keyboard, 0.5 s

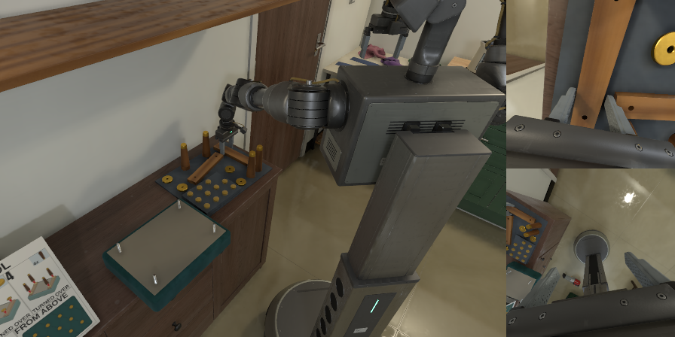R 450 389 1104, 0 100 0, 99 0 14, 110. L -67 940 1271, 0 100 0, -60 0 -80, 50. Base. Camera 970, 4 64 77, 100 -6 0

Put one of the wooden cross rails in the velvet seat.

L> d1 f7
